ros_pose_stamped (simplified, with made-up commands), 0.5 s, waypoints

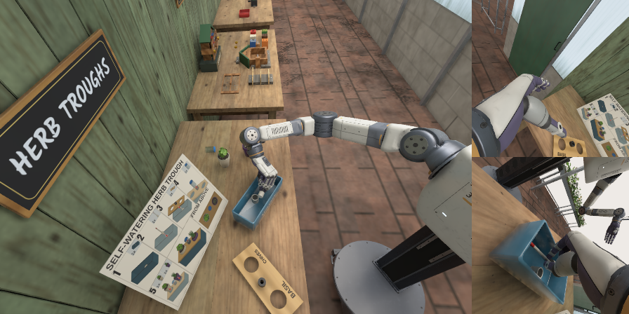R 480 -448 68, 43 32 -84, -57 82 2, 0, tips 15 39 124, 16 56 125, 6 44 66, -10 41 59, -22 41 54. L 559 158 314, 51 -77 -39, -80 -59 11, 96, tips 15 12 123, 21 -106 124, 4 -106 125, -13 -107 122, -28 -104 102. Camera 724 -16 859, -20 -62 -76, -91 40 -8
right_pose: {position: {x: 0.4803, y: -0.4484, z: 0.0682}, orientation: {x: -0.287, y: 0.916, z: 0.093, w: 0.266}}
right_gripper: {position: 0.0000}
right_thumb: {thumb_x: 0.0149, thumb_y: 0.0393, thumb_z: 0.1243}
right_index: {index_x: 0.0161, index_y: 0.0561, index_z: 0.1252}
right_middle: {middle_x: 0.0062, middle_y: 0.0438, middle_z: 0.0662}
right_ring: {ring_x: -0.0096, ring_y: 0.0411, ring_z: 0.0592}
right_little: {little_x: -0.0216, little_y: 0.0406, little_z: 0.0540}
left_pose: {position: {x: 0.5590, y: 0.1579, z: 0.3138}, orientation: {x: 0.756, y: -0.349, z: 0.471, w: 0.291}}
left_gripper: {position: 0.0960}
left_thumb: {thumb_x: 0.0150, thumb_y: 0.0120, thumb_z: 0.1231}
left_index: {index_x: 0.0211, index_y: -0.1056, index_z: 0.1242}
left_middle: {middle_x: 0.0040, middle_y: -0.1062, middle_z: 0.1253}
left_ring: {ring_x: -0.0126, ring_y: -0.1069, ring_z: 0.1215}
left_little: {little_x: -0.0282, little_y: -0.1044, little_z: 0.1022}

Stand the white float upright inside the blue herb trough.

right_pose: {position: {x: 0.4813, y: -0.4455, z: 0.1219}, orientation: {x: -0.249, y: 0.933, z: 0.073, w: 0.248}}
right_thumb: {thumb_x: 0.0157, thumb_y: 0.0456, thumb_z: 0.1225}
right_index: {index_x: 0.0168, index_y: 0.0507, index_z: 0.1231}
right_middle: {middle_x: 0.0061, middle_y: 0.0437, middle_z: 0.0660}
right_ring: {ring_x: -0.0097, ring_y: 0.0412, ring_z: 0.0589}
right_little: {little_x: -0.0213, little_y: 0.0406, little_z: 0.0540}
left_pose: {position: {x: 0.5586, y: 0.1581, z: 0.3139}, orientation: {x: 0.756, y: -0.349, z: 0.472, w: 0.290}}
